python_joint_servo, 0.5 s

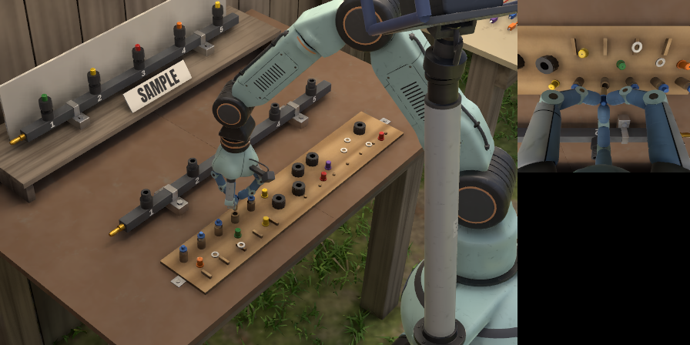R joints -19 25 108 -5 38 -37, 422 157 870, 0 0 -100, 50 87 0, 10, tips 0 -13 132, 12 6 132, -11 6 132. Torso joints 236. Base. Camera -495 1148 2109, 49 -57 -65, -75 -66 2
arm.servo_j([-0.339, 0.430, 1.890, -0.089, 0.665, -0.645])
arm.gripper.move(0.010)
arm.move_thumb(0.000, -0.013, 0.132)
arm.move_index(0.012, 0.006, 0.132)
arm.move_middle(-0.011, 0.006, 0.132)
torso.move(0.236)
base.move(0.000, 0.000, 0.000)

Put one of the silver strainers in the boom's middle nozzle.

arm.servo_j([-0.188, 0.439, 1.714, -0.042, 0.825, -0.837])
arm.gripper.move(0.000)
arm.move_thumb(0.000, -0.011, 0.131)
arm.move_index(0.009, 0.004, 0.130)
arm.move_middle(-0.008, 0.004, 0.130)
